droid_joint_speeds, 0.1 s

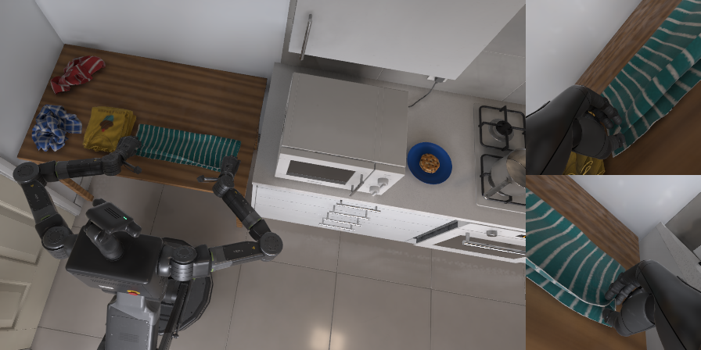R joints 60 66 -60 120 30 -61 61, 541 -283 801, 26 0 -97, 97 0 26, 13, tips 15 34 124, 22 61 126, 3 62 125, -13 63 123, -28 64 110. L joints 85 47 -89 118 25 -70 69, 552 151 802, 27 9 -96, -95 20 -25, 14, tips 15 -34 125, 22 -62 126, 4 -63 125, -13 -63 122, -28 -64 110. Torso joints 180. Base. Camera -63 -460 2441, 34 1 -94, 16 -99 5

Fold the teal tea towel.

[0.12, -0.02, 0.00, -0.03, 0.36, -0.19, -0.19, 0.70, -0.005, 0.015, -0.002, 0.000, 0.000, 0.000, 0.000, 0.000, 0.000, 0.002, 0.022, 0.001, 0.004, 0.011, -0.005, 0.10, -0.06, 0.04, -0.05, 0.40, -0.14, -0.14, 0.74, 0.000, 0.000, 0.000, -0.011, -0.009, -0.003, 0.000, 0.000, 0.000, 0.000, -0.020, 0.003, 0.005, -0.018, -0.001, -0.002, 0.000, 0.000, 0.00]
